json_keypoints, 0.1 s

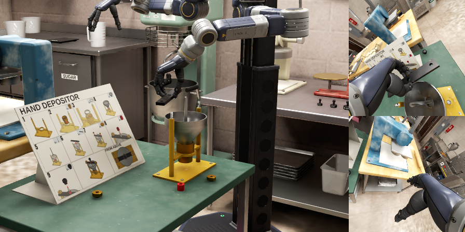R 483 -238 1197, 0 0 -100, 100 0 0, 96, tips 15 -12 123, 21 106 124, 4 106 125, -13 107 122, -28 104 102. L 479 349 1037, 1 -2 -100, -72 70 -2, 22, tips 15 -29 124, 23 -66 125, 6 -66 125, -10 -43 56, -22 -42 50. Base. Camera 1233 1873 1419, -44 -86 -26, -89 45 0
{"right": {"points": [482.3, -238.2, 1316.9, 424.7, -238.1, 1196.7, 540.7, -238.4, 1197.1], "thumb": [15.0, -12.0, 123.1], "index": [21.1, 105.7, 124.2], "middle": [4.0, 106.3, 125.3], "ring": [-12.5, 106.7, 121.6], "little": [-28.1, 104.4, 102.2]}, "left": {"points": [478.0, 351.1, 1157.0, 464.4, 363.8, 1036.6, 494.4, 334.6, 1037.4], "thumb": [14.7, -29.3, 123.6], "index": [23.2, -66.3, 124.7], "middle": [6.0, -66.2, 125.0], "ring": [-9.9, -43.2, 56.0], "little": [-21.8, -41.9, 50.5]}, "base": [0.0, 0.0, 0.000]}

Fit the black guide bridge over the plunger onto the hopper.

{"right": {"points": [482.5, -238.1, 1317.4, 424.9, -238.0, 1197.2, 540.9, -238.3, 1197.6], "thumb": [14.9, -12.0, 123.1]}, "left": {"points": [468.5, 370.4, 1170.4, 461.0, 379.5, 1050.2, 477.2, 357.9, 1050.6], "thumb": [17.4, -59.4, 111.6], "index": [21.4, -50.3, 119.5], "middle": [5.4, -50.0, 118.4], "ring": [-10.2, -42.6, 55.8], "little": [-21.4, -41.9, 50.4]}, "base": [0.1, -0.1, 0.000]}
